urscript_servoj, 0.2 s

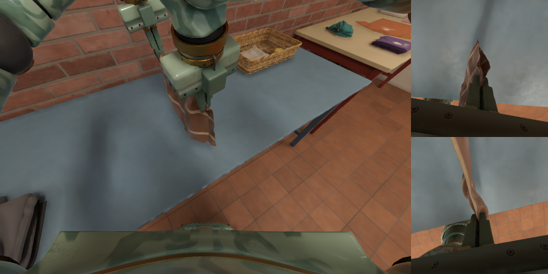R joints 123 12 -86 110 141 -115 103, 396 4 289, 21 -2 -98, 53 -84 13, 3. L joints 111 19 -81 54 142 -125 -67, 623 145 290, 0 -16 -99, 52 -85 14, 3. Torso joints 276. Base. Head 0 56. Camera 163 0 499, 56 0 -83, 0 -100 0
servoj([2.1501, 0.2143, -1.5016, 1.9178, 2.4523, -2.0011, 1.8031]) # right
rq_move(248) # right
servoj([1.9339, 0.3307, -1.4132, 0.9411, 2.4838, -2.1861, -1.1742]) # left
rq_move(249) # left
set_torso([0.276])
set_base([0.000, 0.000, 0.0000])
set_head([0.0014, 0.9775])

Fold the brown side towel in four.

rq_move(245) # right
rq_move(255) # left
